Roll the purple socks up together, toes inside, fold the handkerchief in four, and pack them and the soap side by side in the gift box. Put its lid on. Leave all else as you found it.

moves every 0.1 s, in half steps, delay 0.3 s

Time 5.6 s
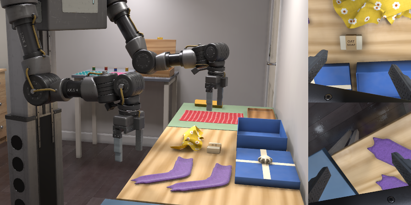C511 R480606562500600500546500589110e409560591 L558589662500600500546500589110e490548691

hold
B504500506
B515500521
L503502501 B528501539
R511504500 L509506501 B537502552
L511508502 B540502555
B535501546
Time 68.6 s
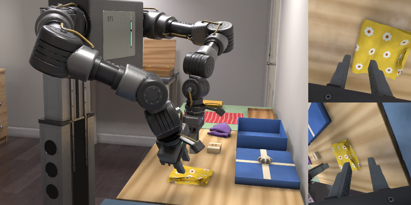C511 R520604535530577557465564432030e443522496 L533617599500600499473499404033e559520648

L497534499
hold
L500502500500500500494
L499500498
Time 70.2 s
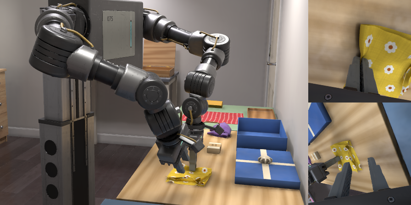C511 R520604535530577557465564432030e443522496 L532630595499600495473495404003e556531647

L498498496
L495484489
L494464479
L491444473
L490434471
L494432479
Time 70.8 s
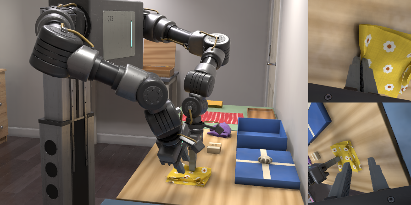C511 R521604535530577557465564432030e443522496 L532629594499600495473495404002e555531646

L504430490
L515428500e514442507
L529422512e523434519
L537414522e527414528
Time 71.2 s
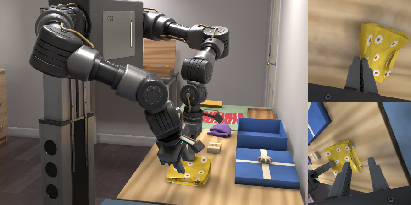C511 R520604535530577557465564432030e443522496 L531616589499600495473495404002e554523642

L546410529e529412540
L553410530e527416545
L556426536e525426550
L556434536e520430550
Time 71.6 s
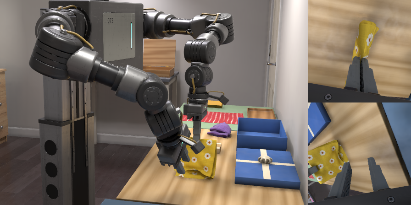C511 R520605535529577557465564432030e442523496 L535601591499600495473495404002e558509646

L553456534e519452546
L550476532501498502500
L549490530499488503500
L550496527498474501500
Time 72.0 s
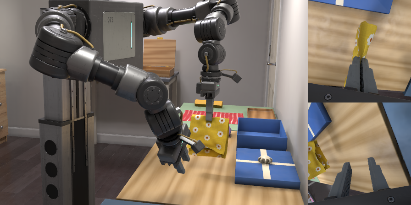C511 R521604535529577557465564432030e443522496 L546584598499600495473495404002e563493656

L551500529496456502500
L552500531497442503500
L554500532497428508500
L556500531495416509500
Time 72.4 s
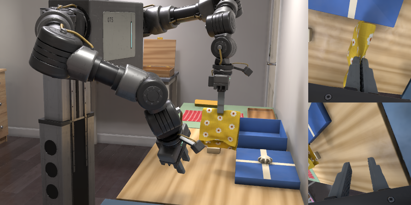C511 R521604535530577557465564432030e443522496 L556581604498600494481494402002e567491664

L557500533494404511500e522518560
L555500534495398513500
L554500532495392515500
L554500532495386519500e514510555
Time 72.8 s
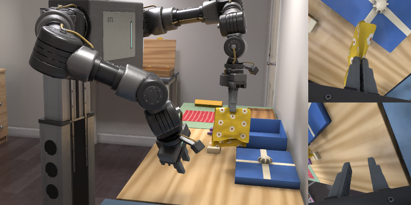C511 R520604535530577557465564432030e443522496 L567581610498600491530492405002e572494675

L553500530496384521500e512510549
L553498528496382523500e510514552
L549502530497384525500
L548500528495386526500
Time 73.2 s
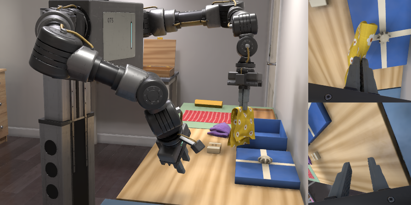C511 R521604535530577557465564432030e442522496 L578581617496599484588496452002e576498687

L544498523497394525500
L540500523498398527500e505520534
L534500521498408527500e503504529
L531500518498418522500e502502527
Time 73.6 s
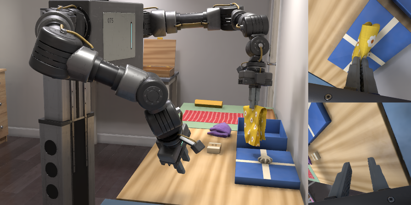C511 R521604535530577557465564432030e442522496 L589581623495597478594512531002e577503696

L526500515499430520500e502510521
L522500512499444518500e500512515
L516498508499460513500
L509500505499474509500
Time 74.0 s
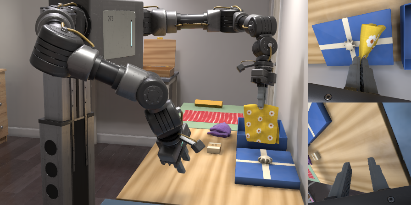C511 R521604535530577557465564432030e443522496 L596581627494596473552526582002e578505702

L503498501499488503500
L500500500500496500500
hold
hold
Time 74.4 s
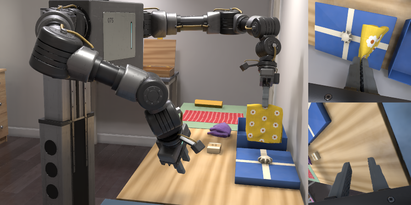C511 R521604535529577557465564432030e442522496 L600581629494595470521531593002e578507705

hold
hold
hold
hold
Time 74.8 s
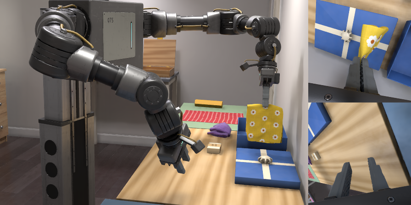C511 R521604535530577557465564432030e442522496 L600581629494595470519531593002e578507705

L503520514
L506542530
L510558550
L515556563
L517548577499498503500
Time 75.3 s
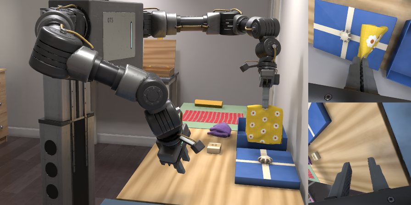C511 R520604535530577557465564432030e442522496 L600584631494595470519531593002e578508705

L519534588
L519528589500500500500e489506567
L519530589
L518536586
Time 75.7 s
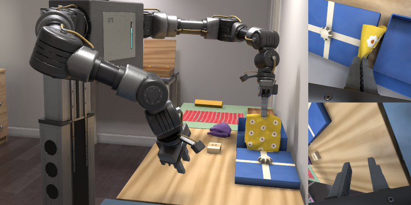C511 R521604535529577557465564432030e442522496 L603594645493595470518531593002e577514715

L517544579
L515552569
L513556557
L509562544
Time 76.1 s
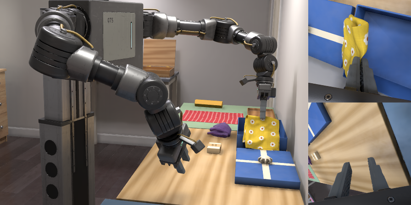C511 R520604535530577557465564432030e442522496 L606601662494595470519531593002e574516728

L507566538497500499500
L506566530487500501500
L506562526476498505518e482538525
L504550520468498507500
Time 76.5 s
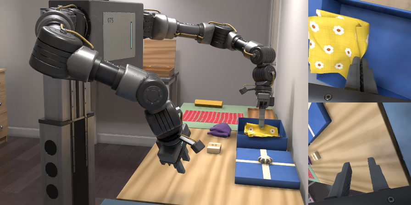C511 R521604535530577557465564432030e442522496 L608613673493595470519531593002e572522734

L502534514466500507500
L502516510478500505500
L502504504
L501498502497500499500
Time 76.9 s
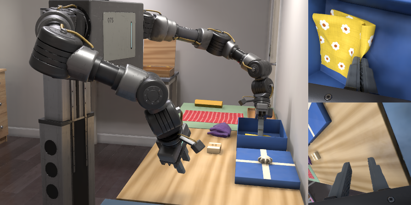C511 R521604536530577557465564432030e442522496 L609625678490588454517547587009e569530737

L500496506
L507486527
L510476546
L509480537
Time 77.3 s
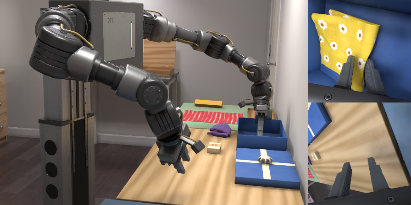C511 R521604535530577557465564432030e442522496 L610626679489585448517553583020e568533739

L502492514
hold
hold
L500500500
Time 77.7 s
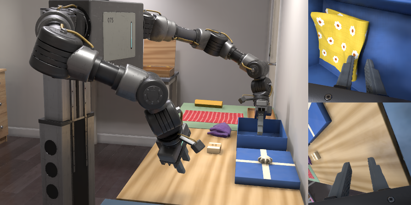C511 R521604536530577557465564432030e442522496 L611622686490585448517553583020e567531743

L501496502
L500476506
L502450510
L504426516
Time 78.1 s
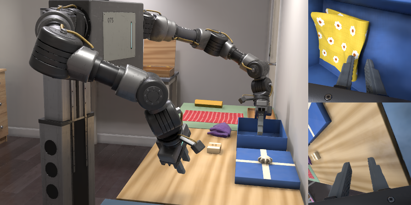C511 R521604535529577557465564432030e442522496 L611622686489585448517553583020e567531743

L503420518500500500508
L499438513501504497500
L493464509502512495521
L487482510507528484500e499474509
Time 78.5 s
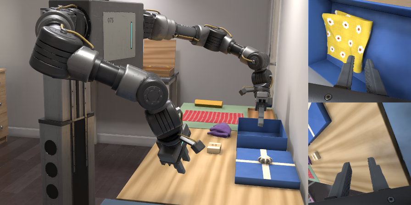C511 R521604535530577557465564432030e442522496 L612611689490585448517553583020e566526747

L481490512510546472514e500472511
L472494516515566462500e496468512
L465494521519582458514
L460494525524596458500
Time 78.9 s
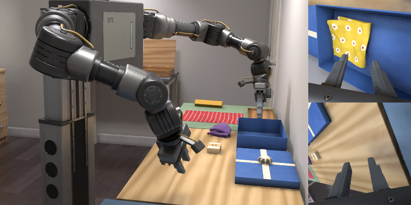C511 R521604535529577557465564432030e442522496 L610604691490587452532549581048e565520750

L458496528525604460514
L454498530527606465500
L450498531527604472514e499472498
L447498530527596480500
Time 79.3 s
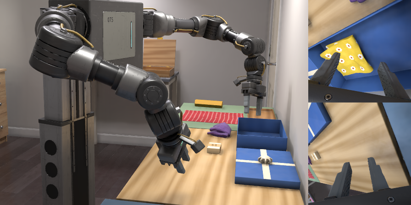C511 R520604536530577557465564432030e443522496 L603603695493595470584521550075e564513753

L447498530523584486514
L447498530519564492500
L448500532514544497500
L441506535508522499500
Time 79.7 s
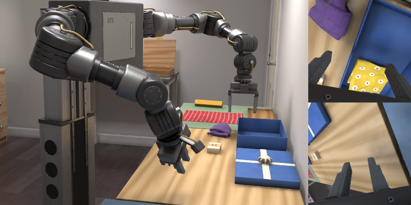C511 R520604535529577557465564432030e442523496 L592603701498600492599501484102e564508753

L433512538
L437518537
L450518531
L471512518
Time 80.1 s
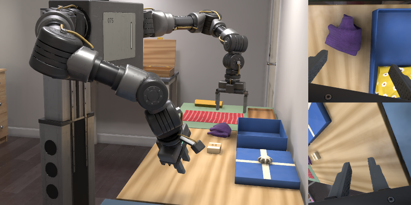C511 R521604535529577557465564432030e442522496 L581603708500600500591500458109e561508757

Le494498507
hold
hold
hold
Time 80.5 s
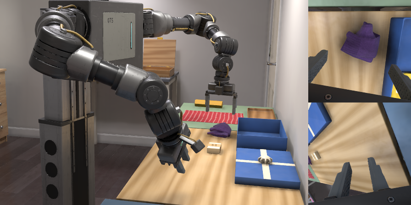C511 R520604536530577557465564432030e442522496 L572606713500600500591500458109e556510764

L499526503500496500490
L502554504500492500500
L502582504500488500500
L503594503498486501500e513538479
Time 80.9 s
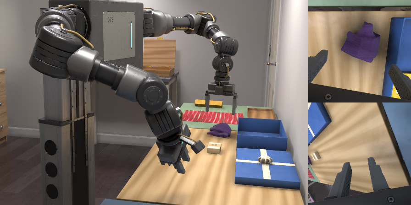C511 R521604535530577557465564432030e443522496 L572607713500600500591500458109e556510764

L502586504e513532479
L501564502499496498460
L500536500499498498460
L497514499499500498460
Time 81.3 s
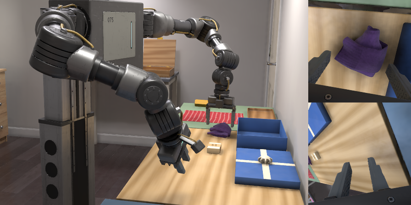C511 R521604535530577557465564432030e442522496 L572623714499600500594501466099e558516761

L498504501500500500490
L498502501500500500490
L501502502500500500490
L501502502500500500490
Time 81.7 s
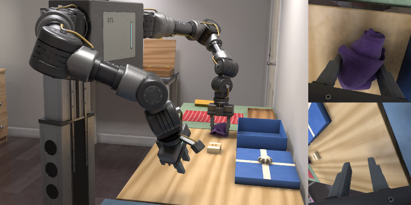C511 R520604535530577557465564432030e442522496 L572630713500600500594500467050e560520758

L500500500500500500490
L499498498500500500490
L500500500500500500490
L500500500500500500490
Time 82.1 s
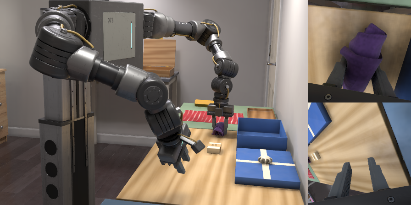C511 R521604535529577557465564432030e442522496 L573630714500600500594500467037e560520758

L500500500500500500490
L500500500500500500490
hold
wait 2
L500500500500500500490
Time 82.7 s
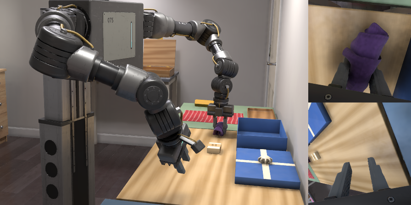C511 R521604535530577557465564432030e442522496 L573630714500600500594500467030e560520758

L500500500500500500490
L500500500500500500490
hold
L500500500500500500491
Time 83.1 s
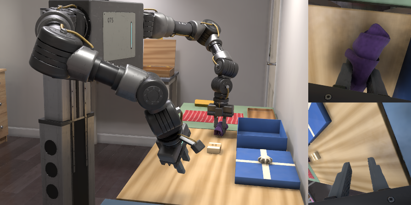C511 R521604535530577557465564432030e442522496 L572630714500600500594500467022e560520758

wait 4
L498484501
L498464501
L500440500
L502426499
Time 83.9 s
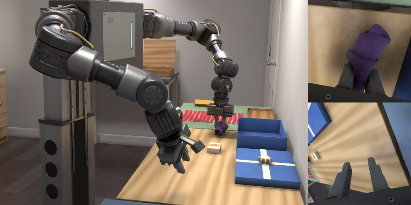C511 R521604535530577557465564432030e442522496 L573630714500600500594500466017e560520758

L504418498
L512420497
L525428492
L540440488501496502500e509470485
